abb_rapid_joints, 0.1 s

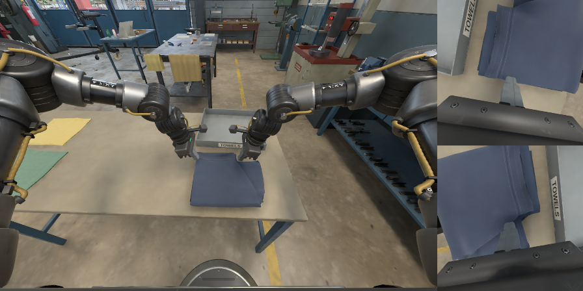R joints 108 22 -116 107 -51 5 87, 532 -95 932, 12 26 -96, 99 -4 11, 0. L joints 110 21 -120 105 -47 9 82, 537 97 933, 10 -27 -96, -99 3 -11, 0. Torso joints 706. Base. Head 0 45. Camera 132 0 1404, 71 0 -71, 0 -100 0
T_ROB_R: MoveAbsJ [108.0,21.9,-116.5,106.6,-50.5,5.3,86.5], vmax, fine, tool0;
T_ROB_R: g_MoveTo 0.0;
T_ROB_L: MoveAbsJ [109.9,21.2,-120.2,104.9,-46.7,8.5,81.9], vmax, fine, tool0;
T_ROB_L: g_MoveTo 0.0;
Set_torso [705.9];
Set_base [0.0,0.0,0.0];
Set_head [0.0,45.0];

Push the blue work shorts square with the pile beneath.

T_ROB_R: MoveAbsJ [106.5,18.3,-117.3,101.9,-47.4,4.7,85.3], vmax, fine, tool0;
T_ROB_R: g_MoveTo 0.5;
T_ROB_L: MoveAbsJ [107.8,19.4,-120.0,100.8,-44.9,8.1,80.3], vmax, fine, tool0;
Set_base [-0.1,0.0,0.0];
